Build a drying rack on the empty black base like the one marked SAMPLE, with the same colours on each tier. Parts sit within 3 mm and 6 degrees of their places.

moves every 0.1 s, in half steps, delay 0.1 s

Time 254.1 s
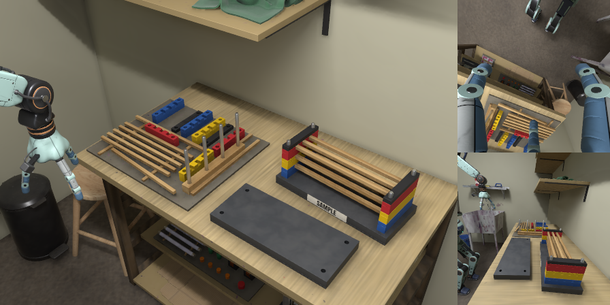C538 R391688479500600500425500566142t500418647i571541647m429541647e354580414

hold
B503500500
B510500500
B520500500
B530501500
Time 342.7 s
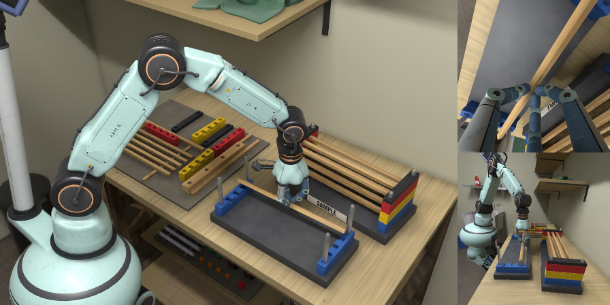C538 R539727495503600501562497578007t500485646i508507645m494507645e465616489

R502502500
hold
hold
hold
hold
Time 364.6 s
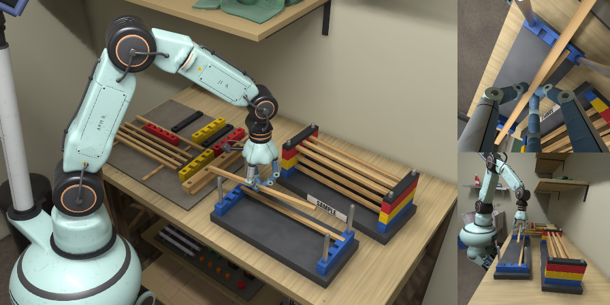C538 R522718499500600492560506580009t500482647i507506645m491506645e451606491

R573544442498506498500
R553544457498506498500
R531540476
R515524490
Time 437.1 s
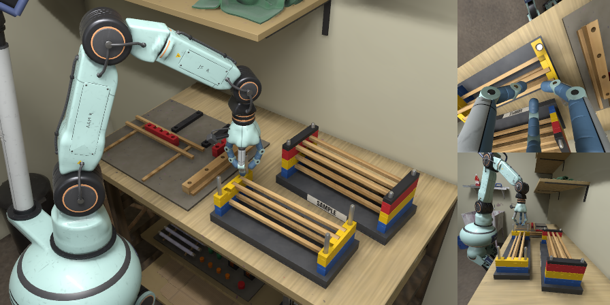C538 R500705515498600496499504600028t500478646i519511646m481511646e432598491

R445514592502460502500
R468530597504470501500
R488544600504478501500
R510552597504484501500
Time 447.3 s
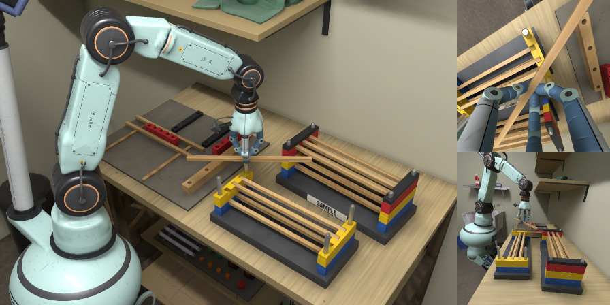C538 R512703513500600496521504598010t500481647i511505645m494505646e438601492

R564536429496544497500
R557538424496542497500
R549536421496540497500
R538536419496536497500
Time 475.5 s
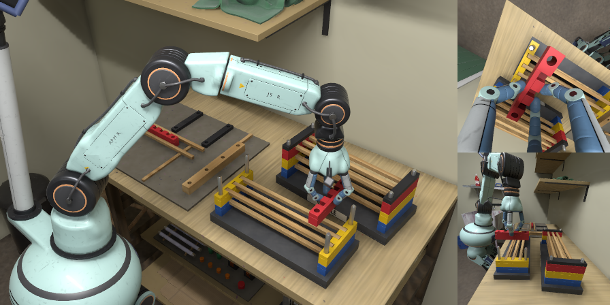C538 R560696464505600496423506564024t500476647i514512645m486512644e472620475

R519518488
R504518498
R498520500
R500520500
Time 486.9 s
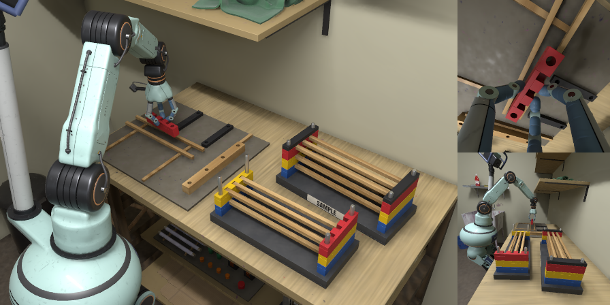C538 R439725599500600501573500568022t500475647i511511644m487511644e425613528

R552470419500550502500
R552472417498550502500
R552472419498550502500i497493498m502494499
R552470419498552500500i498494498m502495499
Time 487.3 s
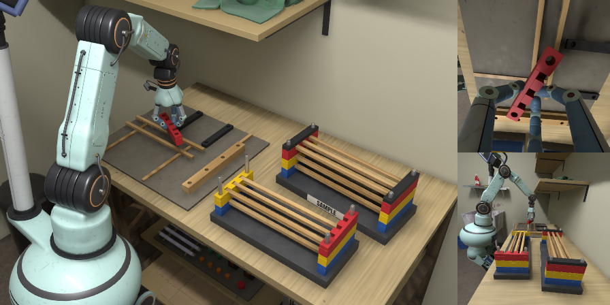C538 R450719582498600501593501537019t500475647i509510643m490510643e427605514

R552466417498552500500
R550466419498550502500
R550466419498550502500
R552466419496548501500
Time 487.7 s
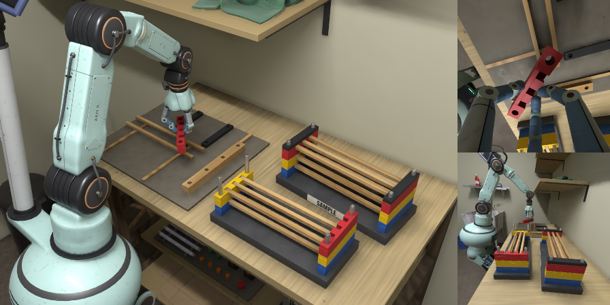C538 R462711562497600502600503494019t500475647i508510643m490510643e426599501

R550466421496546501500
R552466421496546501500
R552466421498544502500
R552466421498542502500
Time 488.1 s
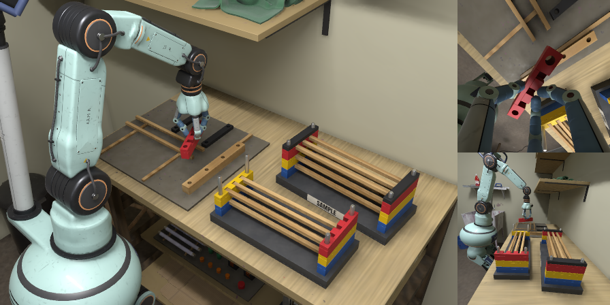C538 R472704546496600502593504465019t500475647i508510643m490510643e423596492

R551468423496540501500
R548472429496538501500
R537478445498530500500
R525486463498520500500
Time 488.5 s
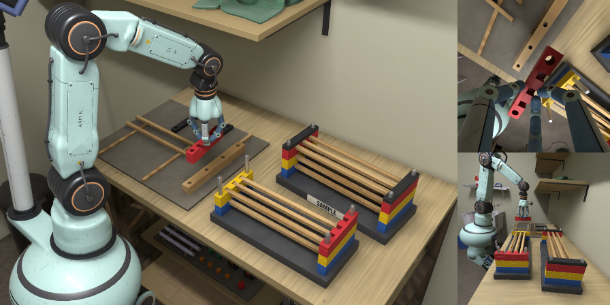C538 R482698531496600502580505440019t500475647i508510643m490510643e420595487

R512494482498510500500
R503498496
hold
hold
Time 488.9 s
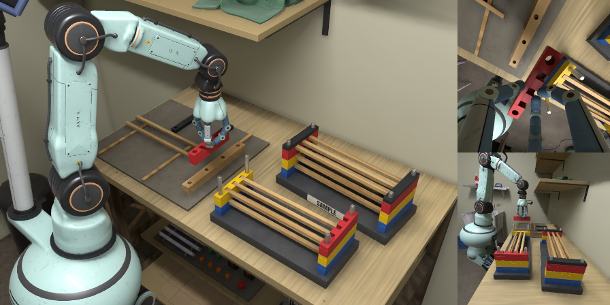C538 R483697529496600502577504437019t500475647i508510643m490510643e420595487

R520498483
R542496464500502502500
R562496448501502504500
R569496439
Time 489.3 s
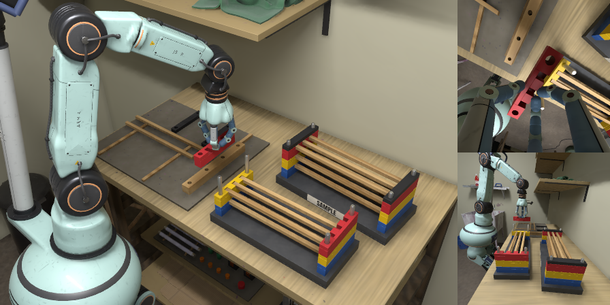C538 R493696520494600502577506436019t500475647i508510643m490510643e424595488

R558500448500500502500
R540506465500500502500
R520512483
R505516495
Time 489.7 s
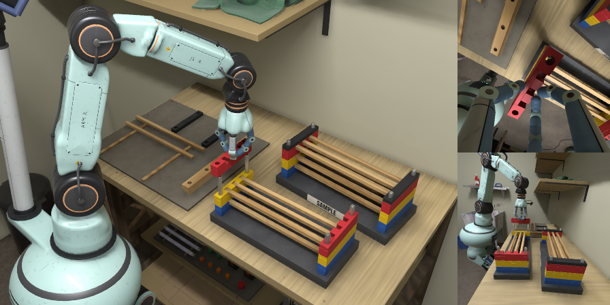C538 R501698514492600503577508436019t500475647i508510643m490510643e430597489

R500520500
R498522500
R500516502
hold
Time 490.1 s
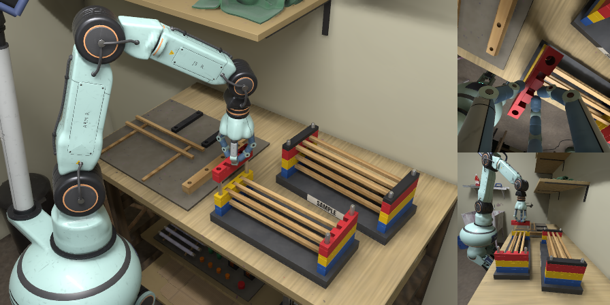C538 R501702514493600502577507436019t500475647i508510643m490510643e432598490

hold
hold
R498520498
R498542498
R500550498
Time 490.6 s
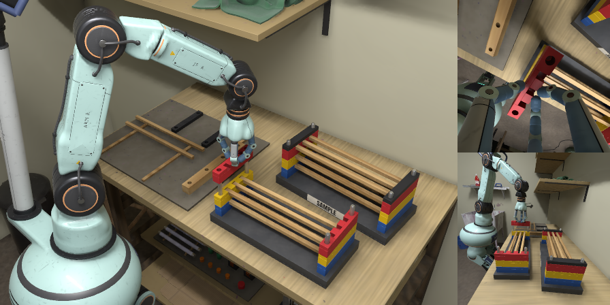C538 R500706514493600502577507436019t500475647i508510643m490510643e434599490

R500548498
R500540498
R500532500
R500518500
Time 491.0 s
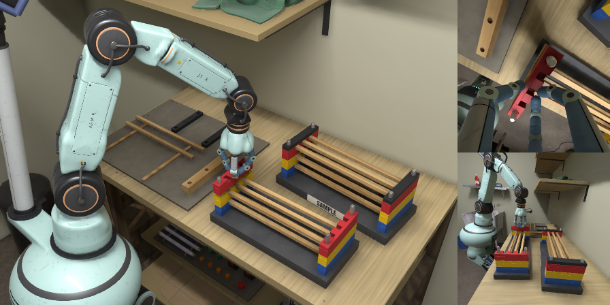C538 R500714514493600502577507436019t500475647i508510643m490510643e438600492

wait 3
Ri498495498
Rt500507497i502498500m498498500
Rt500500499i510502502m491502502
Rt500496500i515505503m486505503
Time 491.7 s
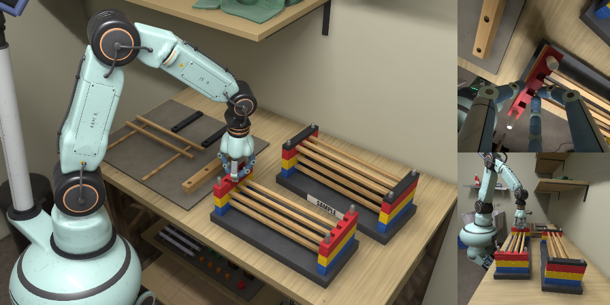C538 R500716514493600502577507436020t500475647i509511643m489511643e439601492

Rt500495500i516505503m485505503
Ri513503502m488503502
Ri506501501m495501501
Ri502500500m499500500
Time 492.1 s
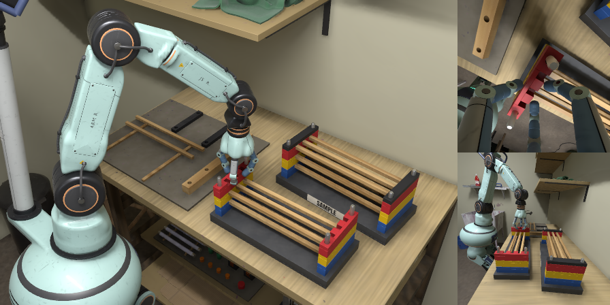C538 R500716514493600502577507436044t500470647i525515647m474515647e439601492

R500498500
R500486500t500501500i499500500
R500472500
R500460500
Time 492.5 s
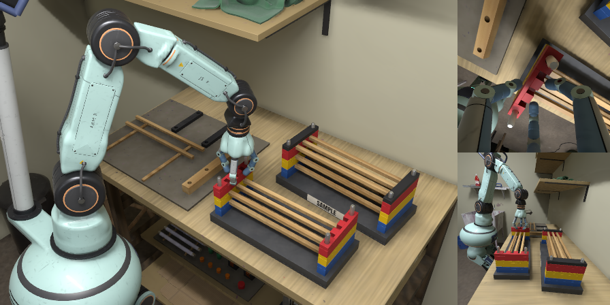C538 R500714514493600502577507436044t500470647i526515646m474515646e437600491

R500454500
R500460500
R500472500
R500486502
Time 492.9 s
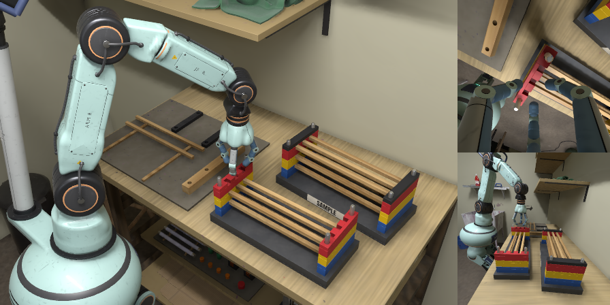C538 R500705513493600502577507436043t500471647i526515647m474515646e433598490

hold
R500500500
hold
R496500502502498500500t500505500i496497500m504497500
R484496516502490498500
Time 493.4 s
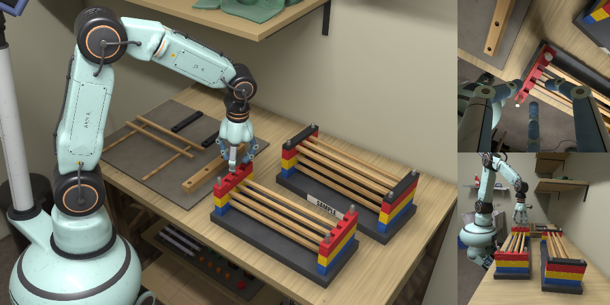C538 R500704514493600503577507437042t500472647i525515647m475515646e432598490

R468494534502478498500t500505500i496497500
R450504555502468498500t500504500i496498500m504498500
R438516570502460498500t500502499i497499499m503499499
R431524579502454498500t500506498i493496497m507496497
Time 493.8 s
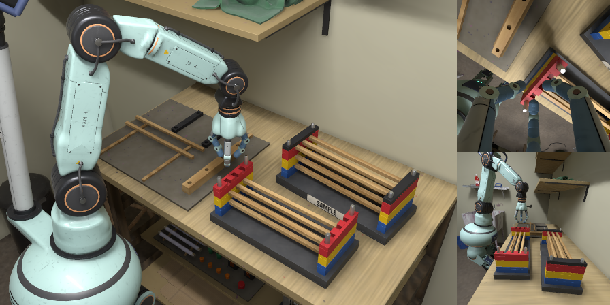C538 R492704523494600502587506452031t500477647i521512647m479512646e427597490

R431528579502454498500t500502499i498499499m502499499
R431528579502456498500t500504499i495497499m504497499
R433530579504458498500t500505498i493496497m506496497
R436532581504460499500t500499501i501500501m499500501
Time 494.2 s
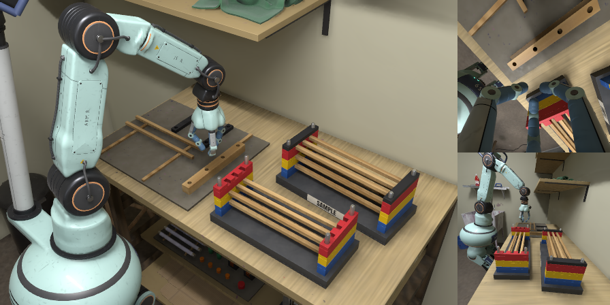C538 R477710540496600501599504484022t500481645i516509645m483510645e426597494

R438532580502462500500t500496502i504502502m497502502
R438530582502464498500
R436532583502464498500
R436532583502464500500
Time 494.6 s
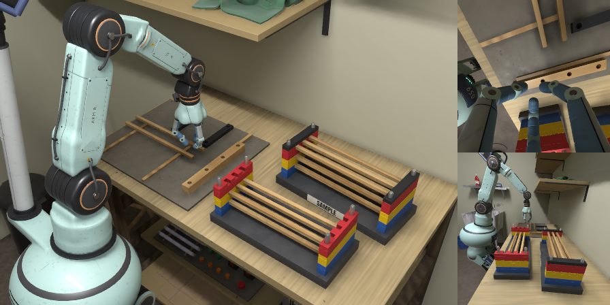C538 R464717558498600501599502512026t500479647i518510646m482510646e428600503

R440528582502464500500
R440526584502462498500
R438526584502460498500
R436524583502456500500
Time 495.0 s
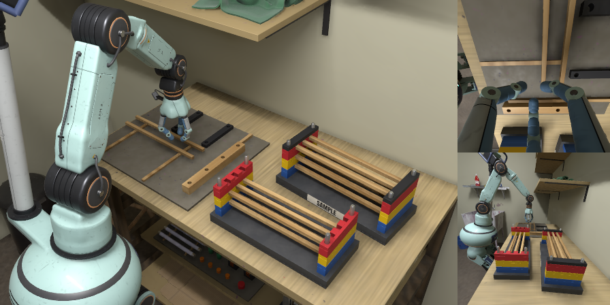C538 R450723576499600500592501540027t500479647i518511646m481511646e427605515

R436524583502456500500
R438524580502456498500
R443526574500458498500
R456526554500468500500
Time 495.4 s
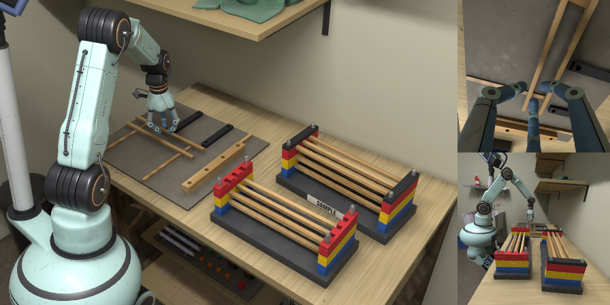C538 R435729596501600500571500570027t500478647i518511646m481511646e424613528

R472524534502480500500
R488514516
hold
R500500500500500502500
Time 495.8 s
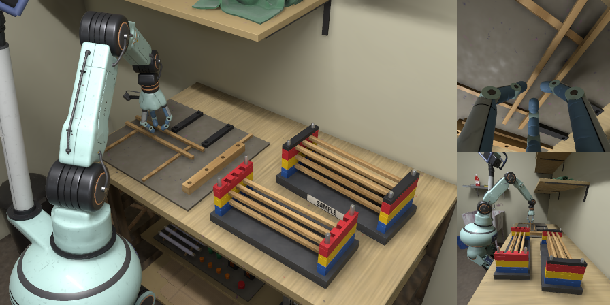C538 R431733601501600500564499576027t500478647i518511646m481511646e423616532

hold
hold
R502516500
R502532500
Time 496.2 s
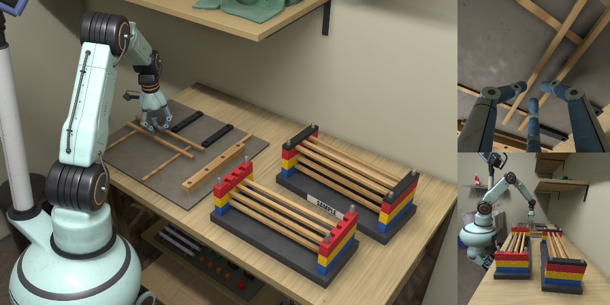C538 R431733601500600500564500577027t500478647i518511646m481511646e423617533

R500542500
R500540500
R500534498
R500526500
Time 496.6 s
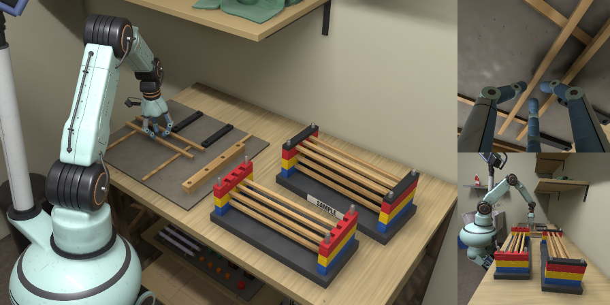C538 R431741601500600500564500577027t500478647i518511646m481511646e424620537

R500514500
R500506500
hold
Rt500505500i496498500m504498500
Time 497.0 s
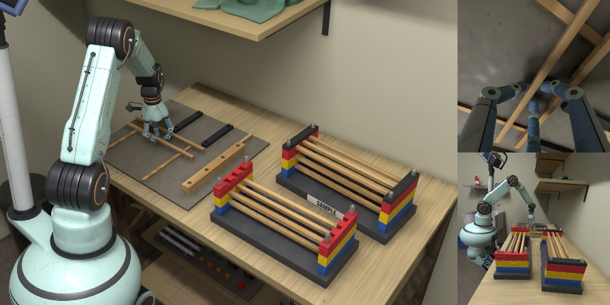C538 R431744601500600500564500577027t500479647i518511646m481511646e424621538

hold
Rt500505500i496498500
Rt500505500i496498500m504498500
Rt500501500i496497500m504498500
Ri495497500m499500500
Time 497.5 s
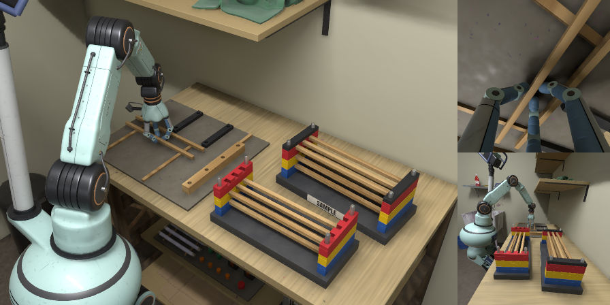C538 R431744601500600500564500577018t500484647i514509647m485509647e424621538

Rt500504498i497497498m502498498
Rt500509496i495496496m505496496
R500498500m506496497
R500486500i496496497m505496498
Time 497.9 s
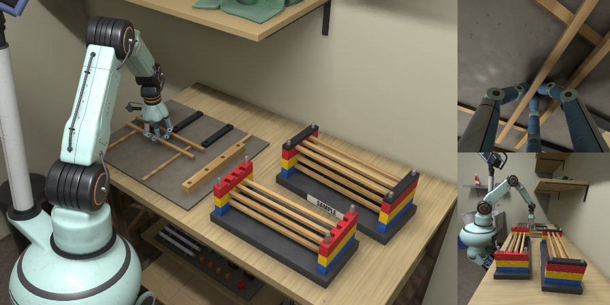C538 R431744601500600500564500577014t500484647i511508646m488509645e424621538

R500470500i497495498
R500460500m502495498
R500458500
R500464500
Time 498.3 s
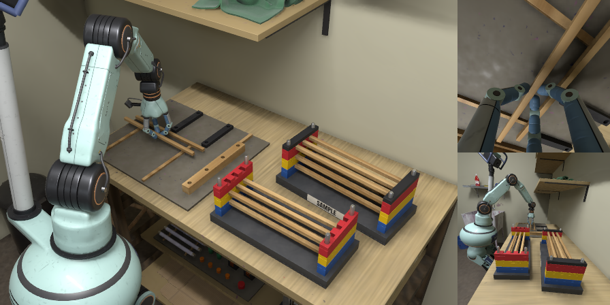C538 R431737601500600500564499577013t500484647i511508646m489508645e423618534

R500472500
R500484500t500507497i496496497m504496498
hold
hold
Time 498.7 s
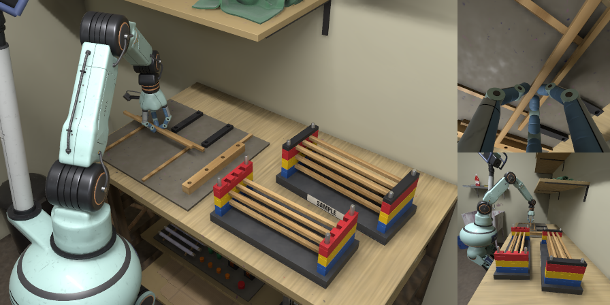C538 R431732601500600500564500577012t500484647i510508645m489508645e423616532

hold
R512486486498504500500
R527472470498508500500
R542464450498510500500
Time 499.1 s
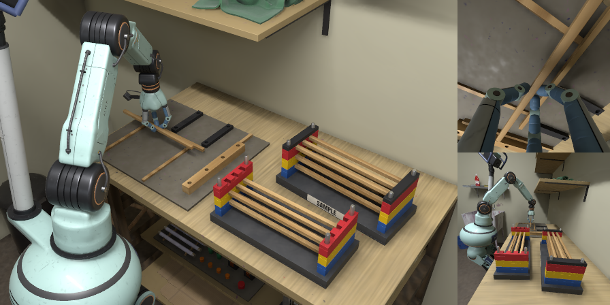C538 R434730598500600499567500575012t500484647i510508645m490508645e424614529

R554460435498512500500
R561462428498512500500
R563464424498510498500
R563464422496506499500
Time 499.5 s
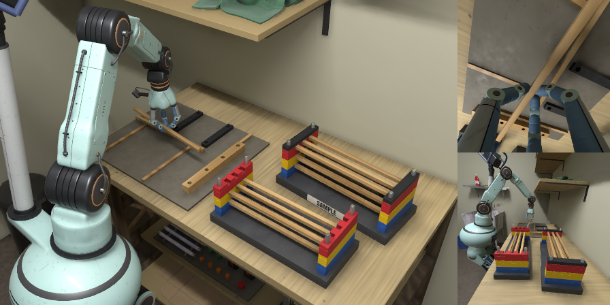C538 R445722585500600499572501569012t500484647i509508645m490508645e426606517

R561466422
R561468422
R562468420496498499500
R560470420496494499500
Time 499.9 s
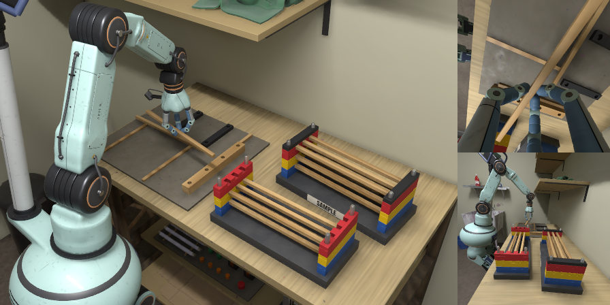C538 R460714565500600497573502569012t500484647i509508645m490508645e427601504

R560472420496490501500
R562472420496488501500
R564474419496488501500
R567478423498488498500
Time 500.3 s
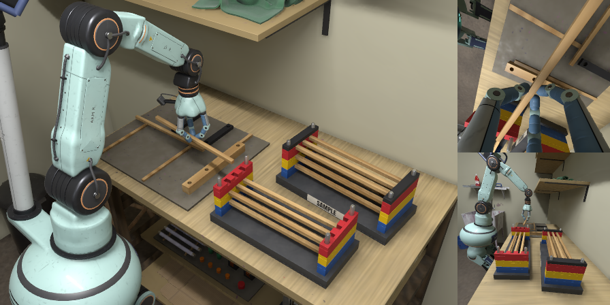C538 R471709549500600496568503573012t500484647i509508645m490508645e426597495

R569480423498490498500
R571484426496490501500
R574486428496490501500
R580490429
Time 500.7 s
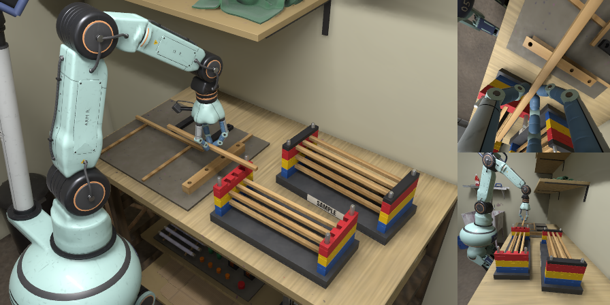C538 R488704531500600494561505579011t500484647i509508645m490508645e427597492

R580494431498496498500
R584496435498496498500
R585498439496498499500
R587502441
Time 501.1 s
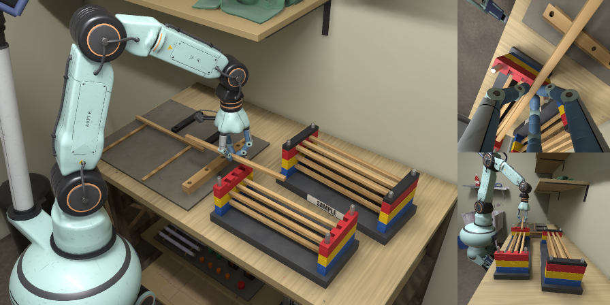C538 R506703516500600493559506580011t500484647i509508645m490508645e435599492

R589504438
R589508440498502498500
R588510445498504498500
R588514449496506499500
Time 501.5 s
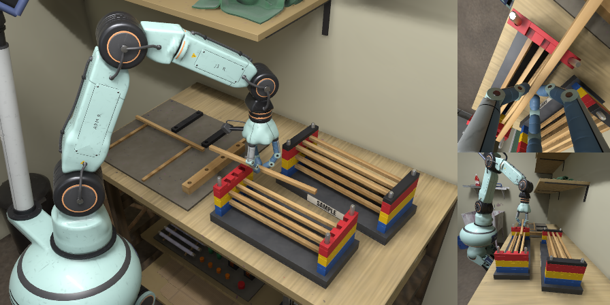C538 R525705503500600492561506579011t500484647i509508645m490508645e448605491

R581518453
R560522466498504496500
R539522477
R517514490
